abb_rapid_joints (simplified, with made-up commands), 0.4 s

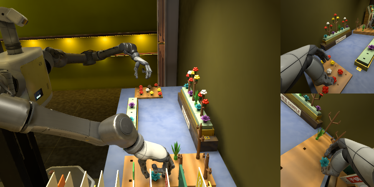R joints 95 83 -121 108 57 -25 62, 667 -421 60, 0 1 -100, 99 13 0, 39, tips 14 23 134, 26 78 135, 7 78 135, -11 44 71. L joints 29 69 -13 103 96 -64 9, 632 377 111, -9 -41 -91, -91 40 -9, 62, tips 12 -12 134, 25 -89 136, 7 -90 135, -11 -44 71. Torso joints 628. Base. Camera 640 -918 586, -2 91 -42, 100 0 -5
T_ROB_R: MoveAbsJ [94.7,83.3,-121.1,108.4,56.7,-24.8,62.0], v10, fine, tool0;
T_ROB_R: g_MoveTo 38.7;
T_ROB_R: Set_thumb [14.1,23.3,134.2];
T_ROB_R: Set_index [25.6,78.3,135.3];
T_ROB_R: Set_middle [6.7,78.2,135.4];
T_ROB_R: Set_ring [-10.5,43.6,71.0];
T_ROB_L: MoveAbsJ [28.9,69.1,-13.4,102.9,95.9,-63.7,8.7], v10, fine, tool0;
T_ROB_L: g_MoveTo 61.8;
T_ROB_L: Set_thumb [12.2,-11.8,133.9];
T_ROB_L: Set_index [25.2,-89.5,135.7];
T_ROB_L: Set_middle [7.3,-90.1,135.0];
T_ROB_L: Set_ring [-11.1,-43.9,71.1];
Set_torso [628.4];
Set_base [0.0,0.0,0.0];

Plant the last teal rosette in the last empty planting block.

T_ROB_R: g_MoveTo 27.7;
T_ROB_R: Set_thumb [15.3,29.3,134.2];
T_ROB_R: Set_index [25.6,73.3,135.3];
T_ROB_R: Set_middle [6.7,72.2,135.4];
T_ROB_R: Set_ring [-10.5,43.5,70.7];
T_ROB_L: g_MoveTo 61.9;
T_ROB_L: Set_thumb [12.6,-11.9,133.9];
T_ROB_L: Set_ring [-11.2,-44.1,70.8];
Set_base [-0.1,0.1,0.0];
